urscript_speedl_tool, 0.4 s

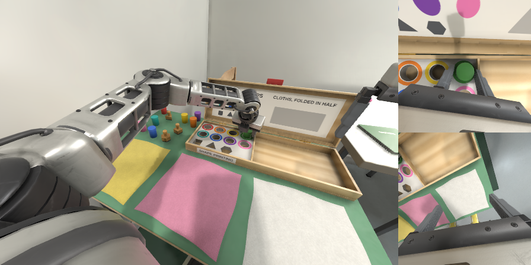R 332 153 180, 0 100 0, 81 0 -59, 110. L 218 350 486, 29 87 41, 81 0 -59, 47. Base. Head 36 36. Camera 402, 0 59 81, 100 0 0

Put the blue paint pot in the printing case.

speedl(in_tool([0.000, 0.000, 0.000, 0.00, 0.00, 0.00]), a=5) # right
rq_move(0) # right
speedl(in_tool([0.029, -0.001, -0.056, 0.00, 0.00, 0.00]), a=5) # left
rq_move(146) # left
set_base([0.000, 0.000, 0.000])
set_head([0.00, 0.00])
